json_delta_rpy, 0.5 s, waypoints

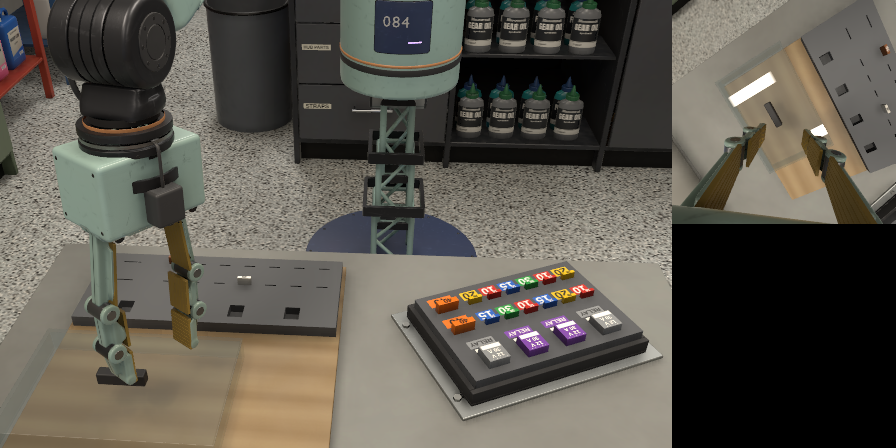R 1127 -286 99, 10 0 -100, -79 61 -8, 72. Base. Camera 1729 -42 659, -83 -6 -55, -6 100 0

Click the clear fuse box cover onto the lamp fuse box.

{"arm": {"position": {"x": 4.7, "y": -34.8, "z": -2.3}, "rotation": {"roll": 4.8, "pitch": 0.5, "yaw": -44.3}, "grip": 0.40}, "base": {"forward": 0.0, "left": -0.5, "turn_left": 0.0}}
